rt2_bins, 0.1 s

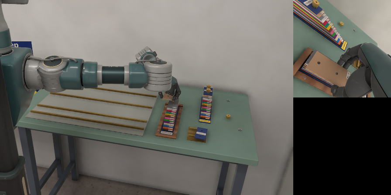R 401 -577 93, 1 -5 -100, -18 -98 5, 43, tips 15 17 124, 24 75 126, 6 74 125, -10 40 64, -21 39 58. Base. Camera -862 -474 768, 88 0 -48, 2 -100 4

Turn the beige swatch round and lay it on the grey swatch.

0 128 122 126 126 129 128 150 128 128 128 128 128 128 128 128 128 128 128 128 128 128 128 128 128 128
